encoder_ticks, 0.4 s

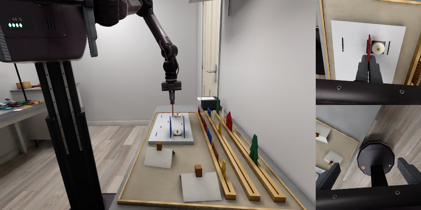R joints 144 -10 -134 96 -29 48 -158, 438 69 378, 0 0 -100, 0 -100 0, 110. L joints 60 135 -126 111 -29 2 26, -3 553 117, 0 1 -100, 56 83 1, 2. Torso joints 839. Base. Camera 739 104 349, -87 41 -27, 45 89 -7
3691,1931,529,3138,1720,2596,250,110,2727,3582,614,3314,1721,2067,2348,2,839,0,0,2048

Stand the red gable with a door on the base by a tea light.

3692,1932,529,3138,1719,2597,250,110,2726,3564,593,3303,1746,2071,2351,0,838,0,0,2048
